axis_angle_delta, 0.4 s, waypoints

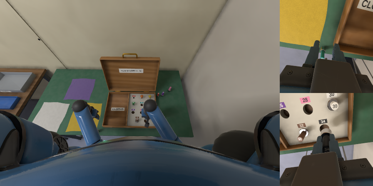R 318 -59 119, 0 -1 -100, 0 -100 1, 18. L 314 336 118, 0 0 -100, -1 -100 0, 35. Base. Head 0 60. Camera 96 0 874, 50 0 -87, 0 -100 0

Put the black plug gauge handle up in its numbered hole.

right position: -0.6 0.6 -3.4; rotation: 0.82 0.57 0.06 0.4; gripper: 0.0
left position: 0.1 0.0 0.0; rotation: 0.48 0.18 0.86 0.6
base: 0.0 0.0 0.0
